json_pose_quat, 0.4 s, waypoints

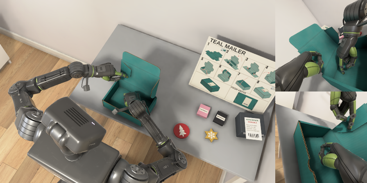R 431 16 807, 3 4 -100, 76 65 5, 0, tips 33 78 95, 29 110 121, 6 40 64, -10 38 59, -22 37 55. L 483 125 915, 28 -32 -91, -62 66 -42, 0, tips 33 -78 95, 28 -110 121, 5 -40 64, -10 -38 59, -22 -37 55. Base. Camera -119 -309 2136, 43 22 -88, 47 -88 1
{"right": {"position": [0.431, 0.016, 0.807], "rotation": [0.008, 0.416, 0.909, 0.024], "gripper": 0.000, "thumb": [0.033, 0.078, 0.095], "index": [0.029, 0.110, 0.121], "middle": [0.006, 0.040, 0.064], "ring": [-0.010, 0.038, 0.059], "little": [-0.022, 0.037, 0.055]}, "left": {"position": [0.483, 0.125, 0.915], "rotation": [0.075, -0.356, 0.909, -0.204], "gripper": 0.000, "thumb": [0.033, -0.078, 0.095], "index": [0.028, -0.110, 0.121], "middle": [0.005, -0.040, 0.064], "ring": [-0.010, -0.038, 0.059], "little": [-0.022, -0.037, 0.055]}, "base": [0.000, 0.000, 0.000]}

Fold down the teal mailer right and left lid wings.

{"right": {"position": [0.427, 0.012, 0.795], "rotation": [-0.001, 0.415, 0.910, -0.003], "index": [0.028, 0.095, 0.126]}, "left": {"position": [0.449, 0.165, 0.914], "rotation": [0.063, -0.311, 0.926, -0.206], "thumb": [0.032, -0.078, 0.095], "index": [0.027, -0.110, 0.122], "ring": [-0.010, -0.037, 0.059], "little": [-0.022, -0.038, 0.055]}}
